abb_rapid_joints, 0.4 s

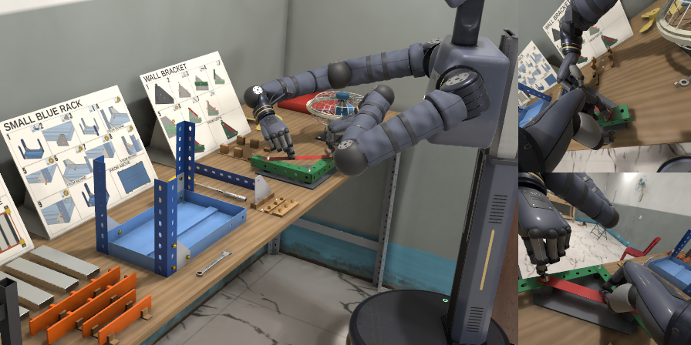R joints 72 11 -81 48 131 -86 -68, 506 20 857, -46 13 -88, -25 93 27, 0, tips 12 50 119, 17 54 126, 7 45 63, -10 42 56, -22 42 51. L joints 58 17 -82 133 25 -111 89, 364 -19 868, 3 -2 -100, -99 13 -3, 16, tips 15 -22 124, 21 -62 124, 6 -44 74, -10 -41 66, -21 -40 59. Torso joints 635. Base. Camera 459 2003 1638, 6 -92 -39, -99 -9 5
T_ROB_R: MoveAbsJ [72.2,10.5,-81.2,48.5,130.9,-86.3,-68.3], vmax, fine, tool0;
T_ROB_R: g_MoveTo 0.0;
T_ROB_R: Set_thumb [11.6,49.8,119.3];
T_ROB_R: Set_index [16.7,53.8,126.3];
T_ROB_R: Set_middle [6.6,44.7,62.8];
T_ROB_R: Set_ring [-10.5,42.5,55.9];
T_ROB_R: Set_little [-21.9,41.9,50.9];
T_ROB_L: MoveAbsJ [58.5,17.1,-82.5,133.2,24.7,-111.0,89.0], vmax, fine, tool0;
T_ROB_L: g_MoveTo 16.0;
T_ROB_L: Set_thumb [14.8,-22.0,124.4];
T_ROB_L: Set_index [20.6,-62.3,123.9];
T_ROB_L: Set_middle [6.5,-43.6,74.0];
T_ROB_L: Set_ring [-10.2,-40.8,66.1];
T_ROB_L: Set_little [-21.5,-39.6,59.3];
Set_torso [635.1];
Set_base [0.0,0.0,0.0];

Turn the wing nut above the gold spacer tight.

T_ROB_R: MoveAbsJ [71.7,10.1,-81.6,47.5,130.5,-86.6,-68.8], vmax, fine, tool0;
T_ROB_R: Set_thumb [19.3,71.8,107.6];
T_ROB_R: Set_index [24.6,16.0,103.9];
T_ROB_R: Set_middle [6.6,44.5,63.4];
T_ROB_R: Set_ring [-10.7,42.8,55.8];
T_ROB_R: Set_little [-21.5,41.8,51.0];
T_ROB_L: MoveAbsJ [69.2,7.0,-91.1,125.0,34.4,-115.5,109.0], vmax, fine, tool0;
T_ROB_L: g_MoveTo 20.8;
T_ROB_L: Set_thumb [14.9,-22.1,124.4];
T_ROB_L: Set_index [12.6,-73.0,125.6];
T_ROB_L: Set_middle [6.4,-43.6,73.7];
T_ROB_L: Set_ring [-10.3,-40.8,65.8];
T_ROB_L: Set_little [-21.1,-39.6,59.4];
Set_torso [634.1];
Set_base [0.1,0.0,0.2];
